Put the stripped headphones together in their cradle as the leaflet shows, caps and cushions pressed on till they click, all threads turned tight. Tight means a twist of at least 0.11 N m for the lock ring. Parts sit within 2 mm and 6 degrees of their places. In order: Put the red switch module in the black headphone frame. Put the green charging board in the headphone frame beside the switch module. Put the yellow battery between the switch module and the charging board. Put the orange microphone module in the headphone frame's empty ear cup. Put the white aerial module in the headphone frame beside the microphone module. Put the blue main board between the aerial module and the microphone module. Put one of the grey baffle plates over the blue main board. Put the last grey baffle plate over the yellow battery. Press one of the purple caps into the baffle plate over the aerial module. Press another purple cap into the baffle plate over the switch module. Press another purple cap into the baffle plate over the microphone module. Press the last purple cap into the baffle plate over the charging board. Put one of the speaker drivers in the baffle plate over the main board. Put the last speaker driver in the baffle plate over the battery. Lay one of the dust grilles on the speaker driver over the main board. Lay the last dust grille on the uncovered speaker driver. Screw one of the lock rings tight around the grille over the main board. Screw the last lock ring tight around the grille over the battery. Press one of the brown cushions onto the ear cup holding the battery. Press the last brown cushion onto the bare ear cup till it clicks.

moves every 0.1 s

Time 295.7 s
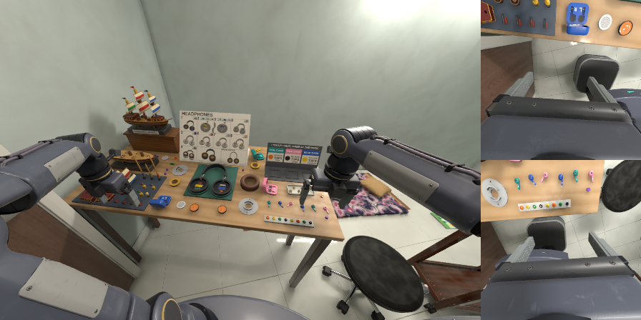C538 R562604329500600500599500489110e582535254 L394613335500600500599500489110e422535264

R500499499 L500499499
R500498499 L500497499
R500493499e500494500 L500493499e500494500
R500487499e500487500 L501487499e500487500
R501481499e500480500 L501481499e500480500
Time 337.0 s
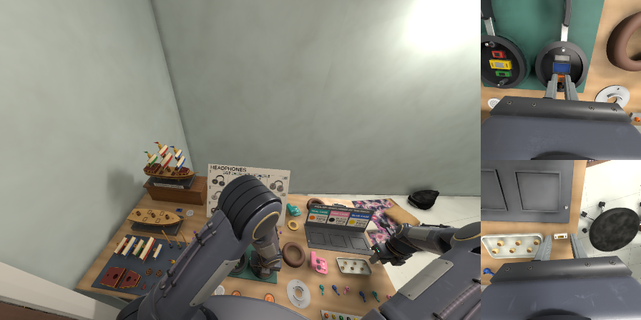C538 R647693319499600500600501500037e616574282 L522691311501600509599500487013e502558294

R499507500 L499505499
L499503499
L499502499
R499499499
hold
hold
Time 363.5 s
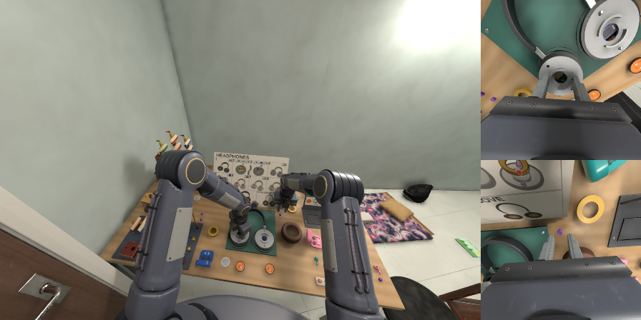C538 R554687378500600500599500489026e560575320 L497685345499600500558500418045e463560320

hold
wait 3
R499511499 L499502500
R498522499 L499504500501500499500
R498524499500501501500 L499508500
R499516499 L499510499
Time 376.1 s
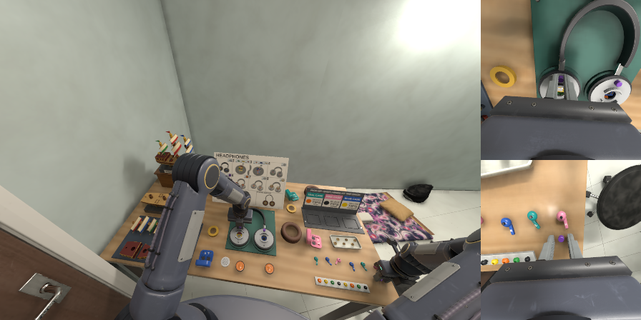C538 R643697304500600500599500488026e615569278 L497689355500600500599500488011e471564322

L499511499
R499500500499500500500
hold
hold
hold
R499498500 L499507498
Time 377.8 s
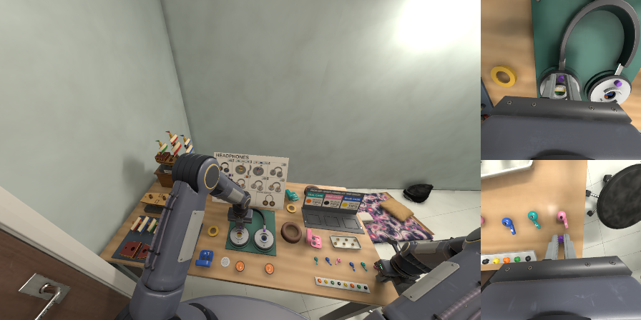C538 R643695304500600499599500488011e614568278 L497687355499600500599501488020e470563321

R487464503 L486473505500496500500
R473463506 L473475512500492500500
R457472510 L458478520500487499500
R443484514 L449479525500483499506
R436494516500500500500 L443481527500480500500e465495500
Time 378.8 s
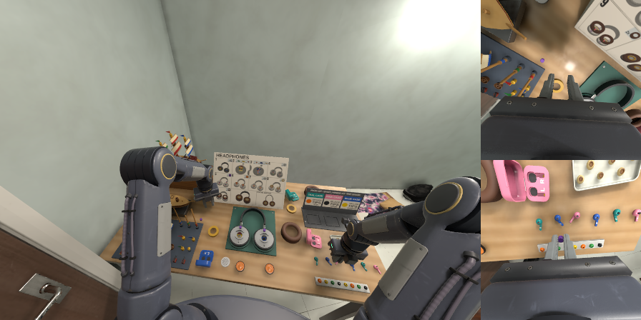C538 R593680317500600500599499488011e587549287 L456672375500600500593500538026e446558320

R436500516 L483529504500495500500
R435500516 L487530498500497501500
R436499516 L488524494
R436499516 L489518492
R436499516 L491512493
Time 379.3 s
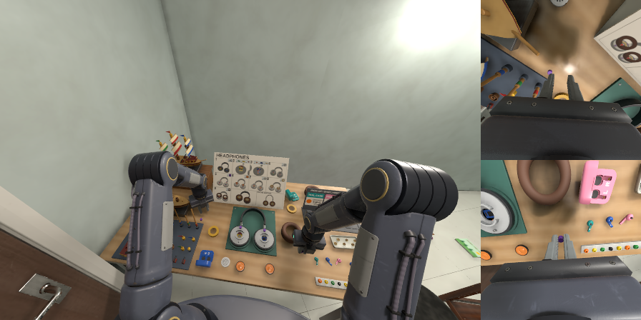C538 R564680324501600499599499488011e564548297 L449684375499600500590501543026e443565325

R436500516 L494508495
R439501515 L497504497
R442501515
R454503511
R466506508 L500499499
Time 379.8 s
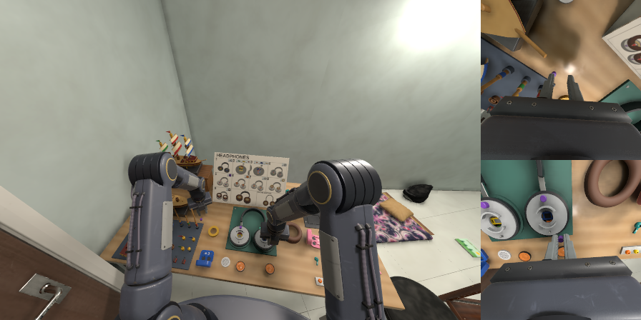C538 R530681332501600499599499488011e543551301 L447688373499600500590500543026e443566326

R482510504
R494512501
R500509500
R501504500501499500500
hold
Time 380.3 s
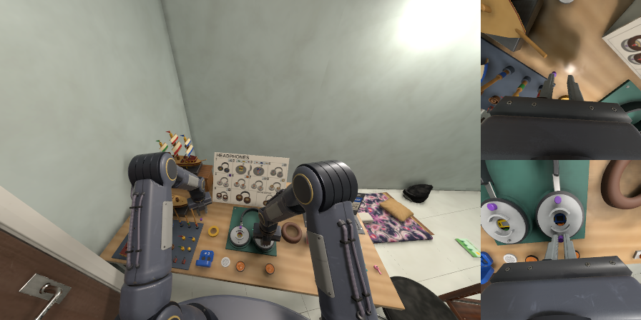C538 R525685333500600500599500488011e539555305 L447688373499600500590501543026e443566326

hold
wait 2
R501500499
R502500498 L501499499
L502499499
R502500499
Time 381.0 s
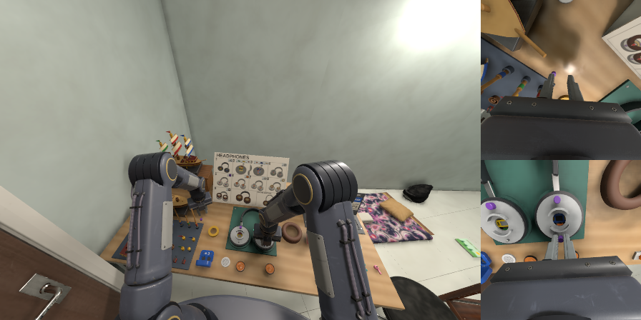C538 R526686333500600500599500489011e539555305 L447688373499600500590500543026e443566326

hold
hold
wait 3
R500500498 L498506497
R499502498500500501500 L496513494500501499500
R499506498 L494517492
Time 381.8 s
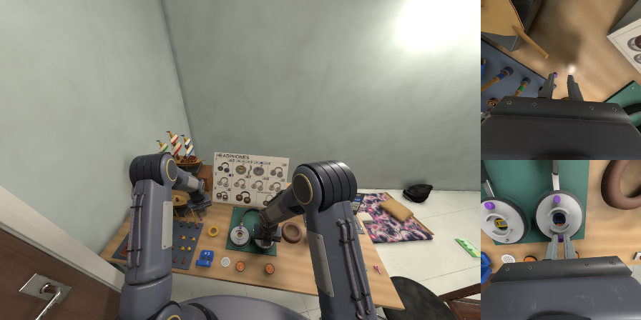C538 R526686333500600500599500489011e539555305 L446691372500600500591500542026e442567327

R500508499 L494517492
R501508499 L496513494
R501508499 L498509496
R500508499 L500505498
R500511499
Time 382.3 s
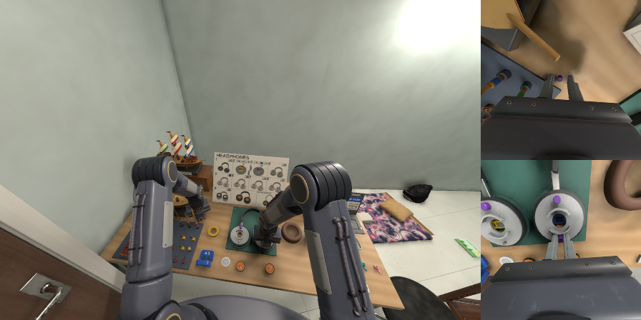C538 R526689334500600500599500489011e538557307 L444697370500600500591500542026e441571329

hold
hold
L500500500
hold
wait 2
R501506499
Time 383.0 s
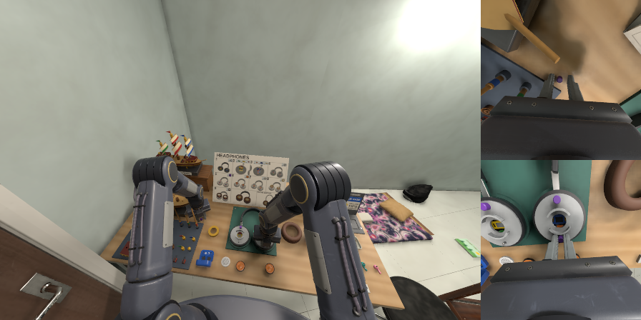C538 R526689334500600500599500489011e538557308 L444697370500600500591500542026e441572330

R501503499
R500501499
R500500499500500500510 L501498499500500500474
hold
hold
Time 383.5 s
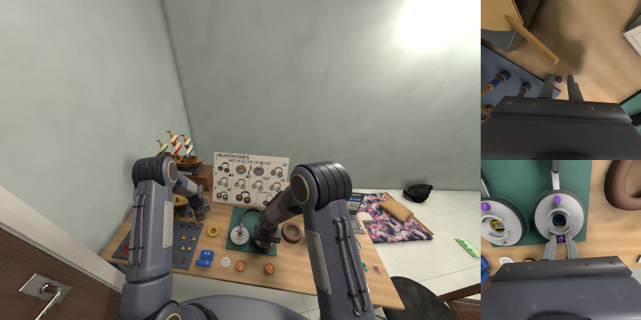C538 R526689333500600500599500489021e538557307 L444697370500600500591500542026e441571329

hold
hold
hold
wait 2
R501498499 L501498500
R501489499 L503491502
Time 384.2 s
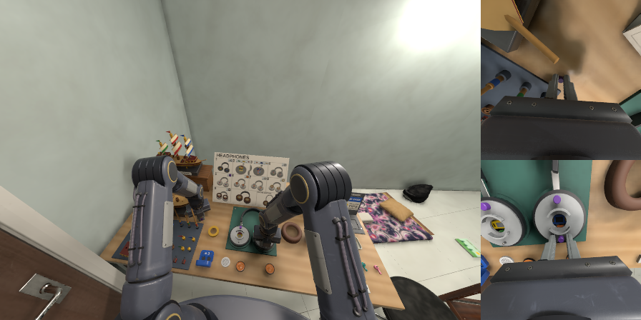C538 R526689333500600500599500489021e539557307 L444697370500600500591500542010e441571329

R501481497 L506481505
R502480487 L508475507
R504485474 L509473509
R505492462 L512474509
R506498454500501500500 L515473509
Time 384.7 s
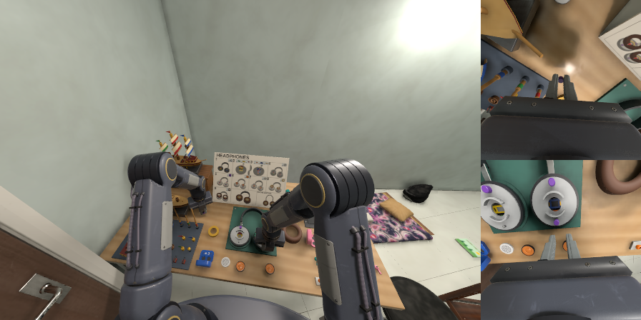C538 R527681324500600500599500488021e540549299 L449685374500600500591500542010e443565325

R505505459 L515470505500501500500
R504510470500500500533 L514465500500503500500
R503513484 L516464492500506500500
R501513493 L520468483500508500500
R500509499 L529481473500511500500
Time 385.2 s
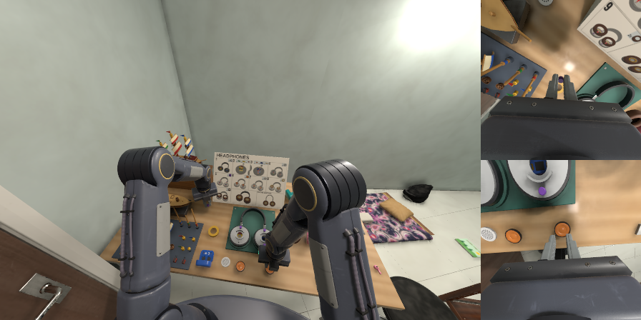C538 R529686311500600500599500488026e536550299 L457669373500600500594500535010e446555317

R500505499 L537494465500513500500
L542506460500515500500
L543512460500516500500
L544515458500517500500
L542514460500516500500
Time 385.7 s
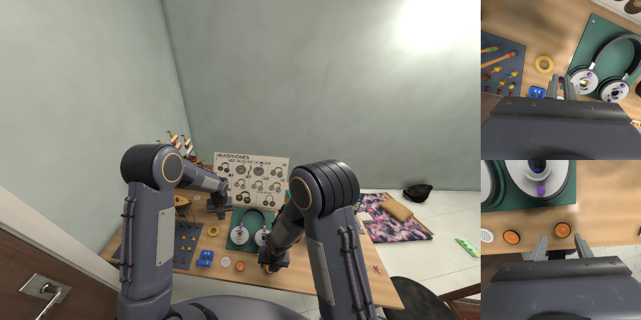C538 R529687311500600500599500488054e535551300 L478672354500600500600500509010e455550312

L541515460500514500500
L538517463500512500500
L531520470500509500500
L522521479500506500500
L511518489500503500500
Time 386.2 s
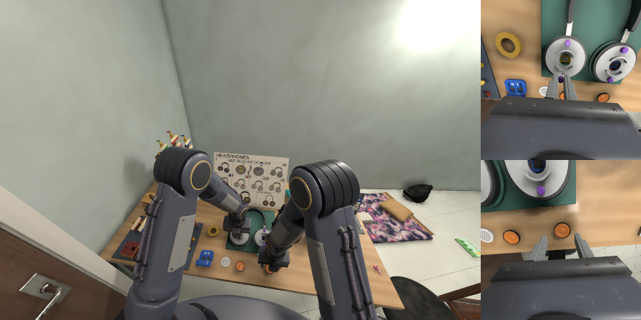C538 R529687311500600500599500488054e535551300 L495681338500600500599500490010e470553312

L504514496
L500508500
L499504500
hold
hold
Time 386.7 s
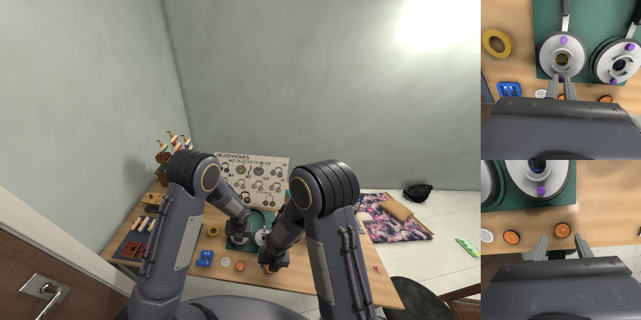C538 R529687311500600500599500488054e535551300 L496686337500600500599500489010e473555314

hold
hold
hold
R499500500
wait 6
R502510500 L499501499
R504521501500500499500 L498504498
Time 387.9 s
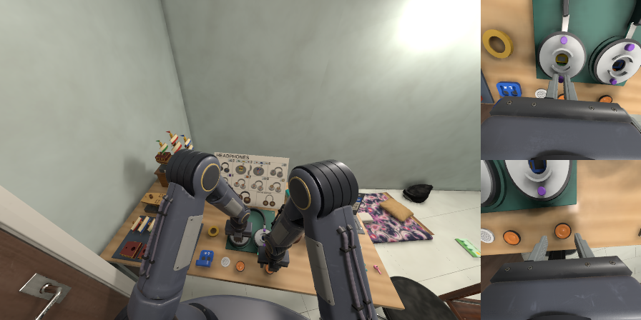C538 R529689312500600500599500488054e535553302 L496686337500600500599500489010e473556314

R504522500 L498507499
R502515500 L499508499
R500508499 L500508499
R500504499 L500509499
L500508499
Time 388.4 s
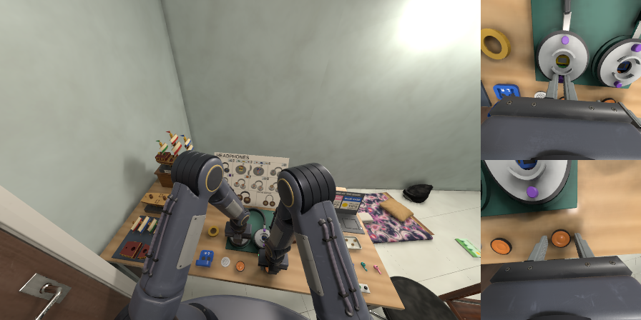C538 R530696312500600500599500488054e532559307 L496689337500600500599500489010e475558316

R500500500 L500510499
R500500500 L500511499
hold
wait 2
R500499500 L500507499
R500499501500500501500 L500503499
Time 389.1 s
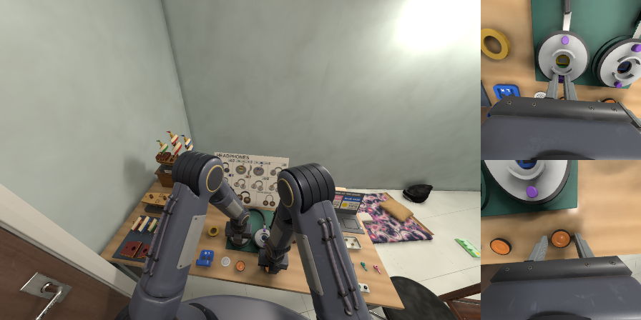C538 R530696312500600500599500488054e532560308 L496689338500600500599500489010e475558316

L500501499
R500499499501500500482 L500500499500500499510
hold
R500499499500500500500
hold
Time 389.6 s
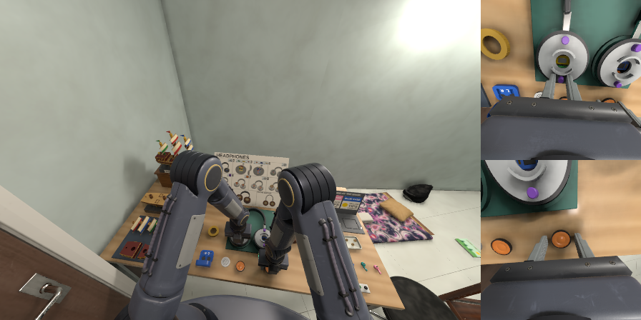C538 R530696312500600500599500488054e532559307 L496689337501600500599499489020e474558316

hold
hold
L500497499
L499488499
R500498499 L497478498
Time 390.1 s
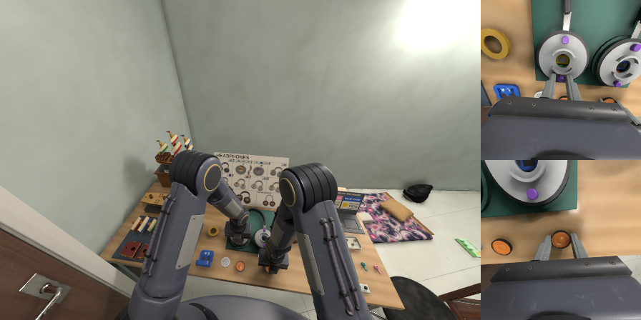C538 R530696312500600500599500488039e533559307 L495687337501600500599499489020e473557315

R500489499 L486472495
R500478500 L473469490
R499467507 L459469486
R498464517 L451468483
R496471533 L447468482
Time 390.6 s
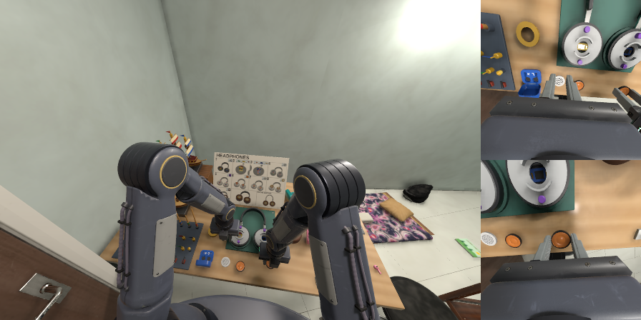C538 R530684316500600500599500488039e538550299 L480672332501600500599499489020e456544304

R495481545 L445468481
R496492550 L446469482
R496499549 L446469482
R496505538 L452472483
R498507526 L459477486
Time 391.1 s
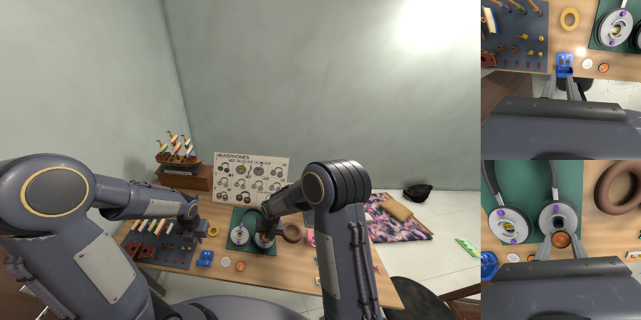C538 R527680339500600500599500488039e542553304 L454656323501600500599499489020e432535280

R499510513 L471483490
R500511504 L482489493
R501508500 L491494496
R501504499
hold
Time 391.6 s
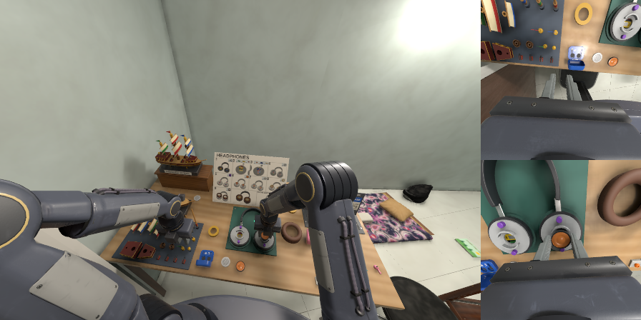C538 R527685343500600500599500488039e541557308 L444651320501600500599499489020e427534270

hold
R500499499
hold
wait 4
R501501499500502500500
R501503499500503500500
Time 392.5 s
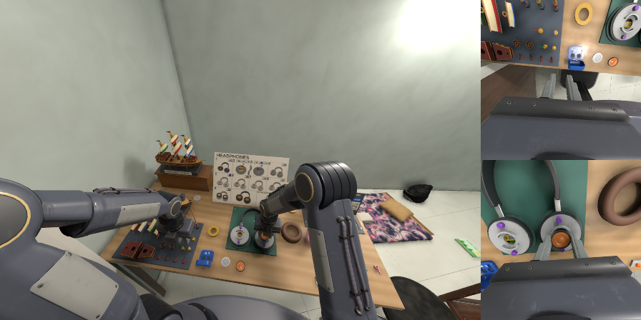C538 R527685342500600500599500486039e541557308 L444651320501600500599499489020e427534270

R500507499
R500509499
R501509499
R501507499
hold
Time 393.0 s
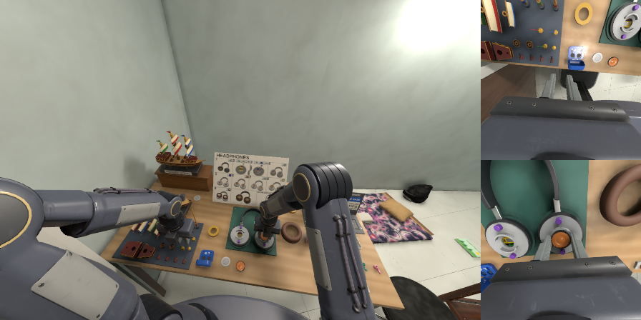C538 R527688343499600501599501486039e541559310 L444651320501600500599499489020e427534271

R501507499
hold
hold
R500500499500500499505
hold
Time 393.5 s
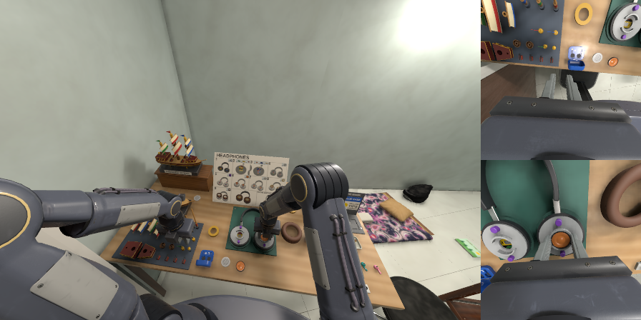C538 R527689342500600500599500485039e540560310 L444651320501600500599499489020e427534270

hold
hold
hold
hold
R501497499 L502500499500500500533
R501487499 L511505499
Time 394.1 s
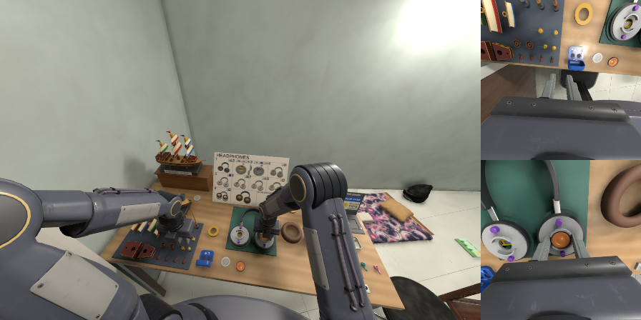C538 R527689342501600500599499485044e539560310 L444651320501600500599499489020e427534270

R503477497e512484488 L523511499
R513471489e519477481 L537519499
R526470480e525474475 L547525499
R537468472500499500500e530470468 L554528497
R543468467e535470463 L555528495
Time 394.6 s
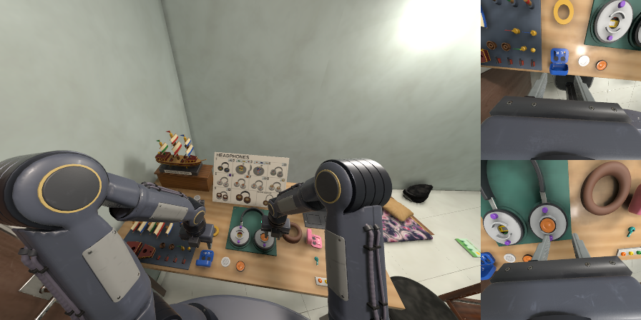C538 R536675336500600500599500486044e550548299 L463661320500600500599500489053e439536287

R547467463500499500500e538471457 L556529492501501500500
R547469463500499500500e537475453 L554529490
R547469463500498500500 L552529488500500500500
R546470464 L548529487
R542472466 L540529489
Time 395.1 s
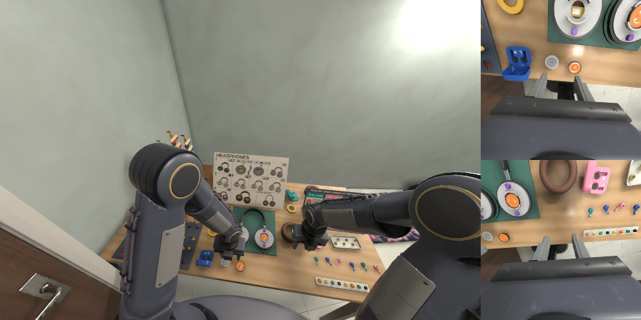C538 R560659318500600501599500488044e569536273 L490677315499600500599501488053e470544301

R536476471499499499500 L528526492
R526482479 L514521496
R515489487 L504514498
R507494493 L499508500
L499504500
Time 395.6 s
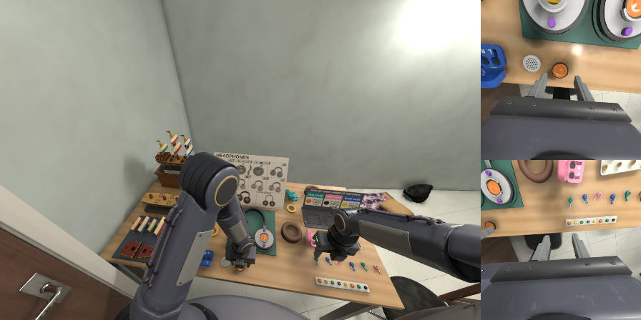C538 R572651308500600500599500489044e576534256 L498687314499600500599501488053e483552305

R500499500500500500500
hold
hold
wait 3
R498499499 L498500499
hold
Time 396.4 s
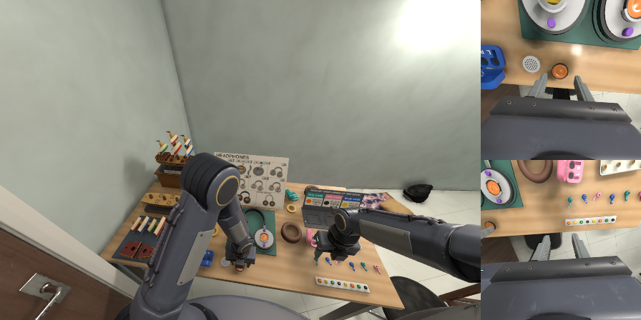C538 R572651309500600500599500489044e576534256 L498687314500600500599500488053e484552305

hold
hold
L498510501
L498521502501501500500
L498522501
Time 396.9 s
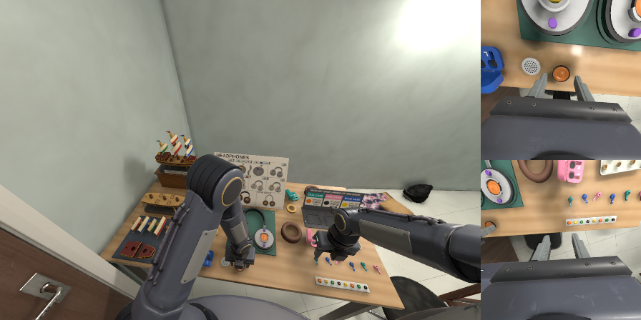C538 R572651309500600500599500489044e577534256 L498692314500600500599500488053e487556307

L500515500
L500508499
L499504499
hold
hold
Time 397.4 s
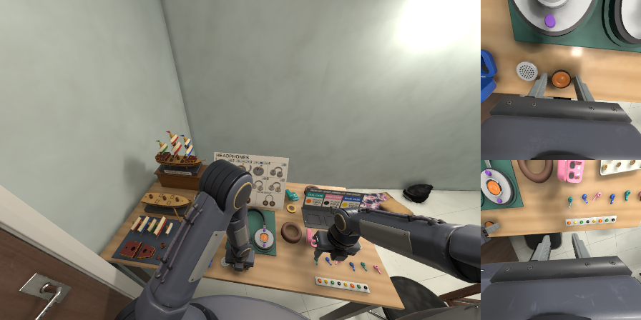C538 R572651309500600500599500489044e576534256 L498696314500600500599501488053e490560309

hold
L499499500500500499482
hold
L500499499500500500500
hold
L500500499
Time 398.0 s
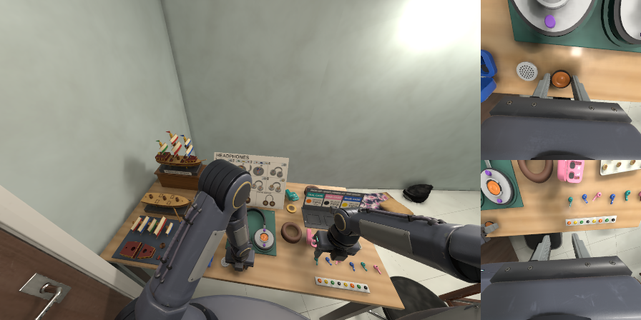C538 R572651309500600500599500489044e576534256 L498696314500600500599500488042e490560309

hold
L499494500
L499483500
L499471504
L498464512
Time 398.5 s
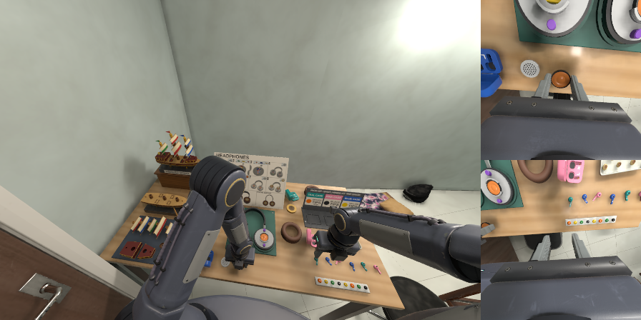C538 R572651309500600500599500489044e576534256 L498692314500600500599500488038e485554307

L498466526e456481502
L498476542e459494513
L498488551499499500500e470506520
L498496552
L499501545
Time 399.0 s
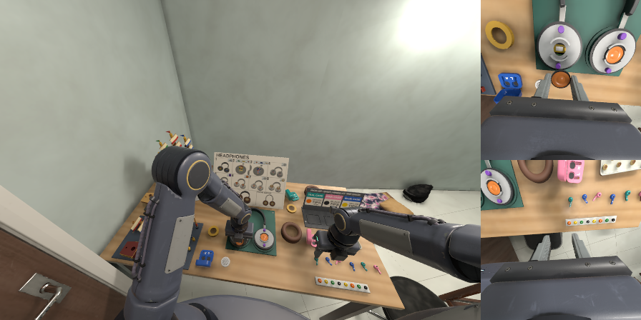C538 R572651309500600500599500489044e577534256 L497680333500600499599500488038e468552312

L499506533
L499509521
L499511508
L500509501501500499500
L500506499
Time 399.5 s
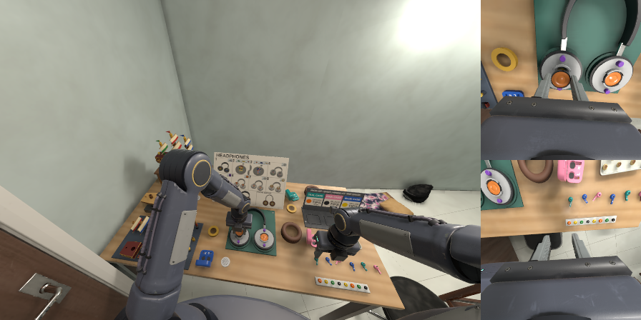C538 R572651308500600500599500489044e577534256 L496684346500600499599500488038e467558318

hold
hold
hold
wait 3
L499501500500501501500
L499503500500502501500
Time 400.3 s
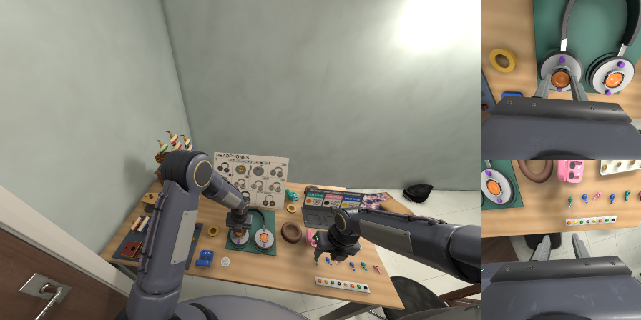C538 R572651308500600500599500489044e577534256 L496685346500600500599500487038e468558319

L500507499
L499509499
L499509499
L499506500
hold
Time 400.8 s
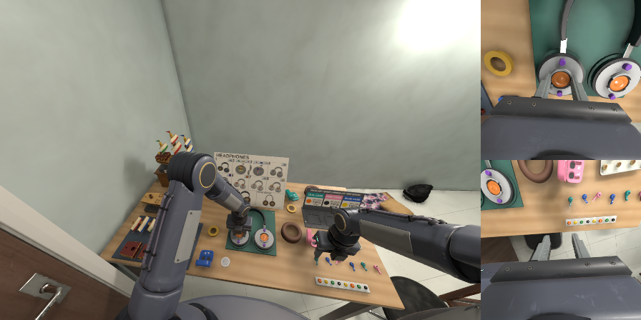C538 R572651308500600500599500489044e577534256 L496689346500600500599500487038e470561320

hold
hold
L499500499500500500510
L500500499500500500505
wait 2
L499500499
hold
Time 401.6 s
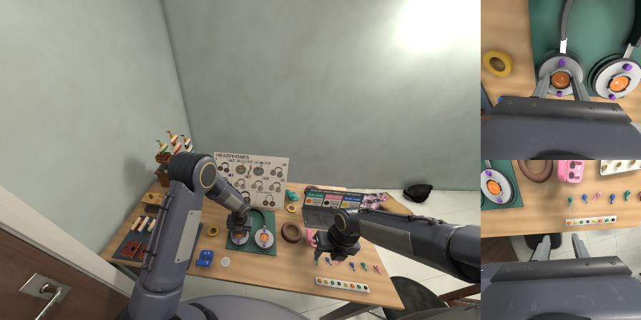C538 R572651308500600500599500489044e577534256 L497689346500600500599500487043e470561321

R492501500500500500510 L499492499
R480506501 L499479499
R464511503 L493470505
R450516505 L483466515
R439519507 L470471527
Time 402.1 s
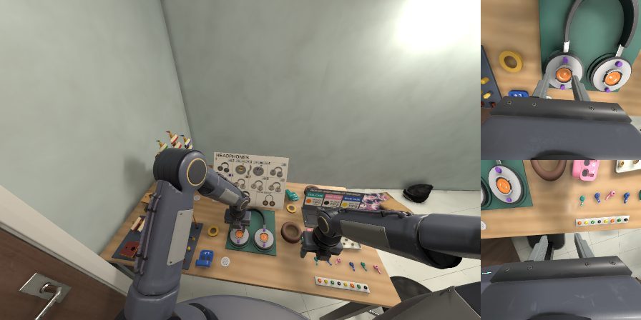C538 R559655310500600500599500489054e571534265 L493679349500600500599500487043e463555317

R436520507 L459480536
R435520507 L451488543500500500510
R437520507 L450492544
R436520507 L450492545
R437520507500501501500 L451493543500499500500
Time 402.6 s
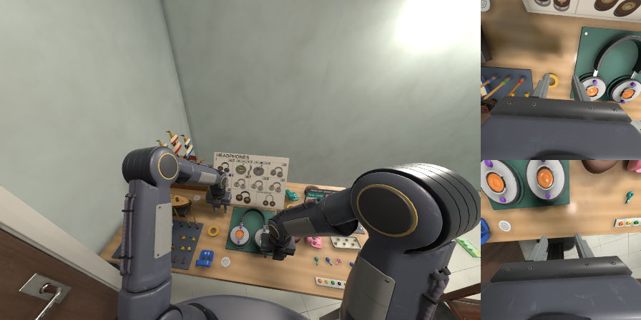C538 R527666313501600500599499489054e548538283 L470672369500600500599500487043e446558320

R436520507 L451493544
R436521507 L451493544
R438520507 L452493544
R440520507 L452494543
R447520506 L455501541
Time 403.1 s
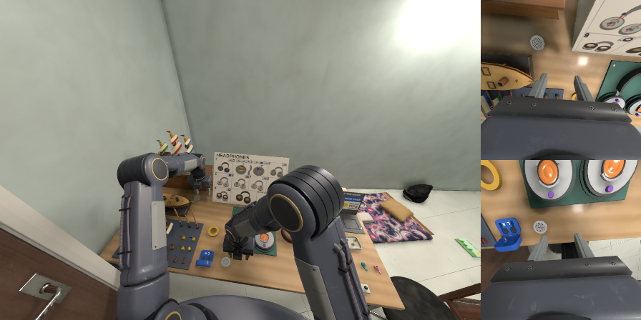C538 R494677317501600499599499488054e522550291 L444669393500600499599500487053e435569326

R459520504 L461513536501499500500
R473520503 L470527528
R490517501 L482537516
R499512500 L493536507
R501506499 L499526502
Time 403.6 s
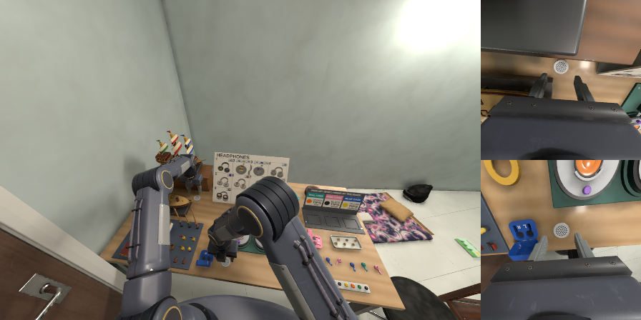C538 R482686318500600499599500488054e511559294 L430681404501600499599499488053e432589334

R501502499 L501514500
L500507499
hold
hold
L502499499
